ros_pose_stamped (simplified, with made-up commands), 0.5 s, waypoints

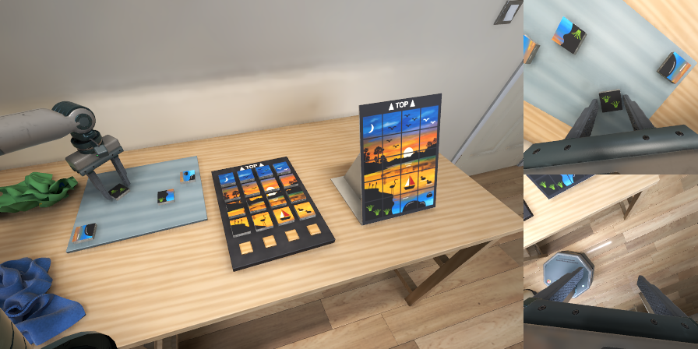R 386 -461 274, 0 0 -100, 0 -100 0, 128. L 503 631 34, 0 1 -100, -97 23 0, 60. Base. Head 17 44. Camera 132 25 612, 69 21 -70, 29 -96 0
right_pose: {position: {x: 0.3857, y: -0.4610, z: 0.2744}, orientation: {x: -1.000, y: -0.001, z: 0.001, w: 0.001}}
right_gripper: {position: 0.1280}
left_pose: {position: {x: 0.5031, y: 0.6305, z: 0.0343}, orientation: {x: -0.619, y: 0.786, z: 0.003, w: 0.001}}
left_gripper: {position: 0.0595}
base: {forward: 0.0000, left: 0.0000, turn_left: 0.000}
head: {pan: 0.297, tilt: 0.767}

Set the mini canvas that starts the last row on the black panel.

right_pose: {position: {x: 0.3856, y: -0.4608, z: 0.2745}, orientation: {x: -1.000, y: -0.001, z: 0.001, w: 0.001}}
left_pose: {position: {x: 0.5034, y: 0.6311, z: 0.0240}, orientation: {x: -0.619, y: 0.786, z: -0.001, w: -0.001}}
left_gripper: {position: 0.0455}
base: {forward: -0.0001, left: 0.0001, turn_left: 0.000}
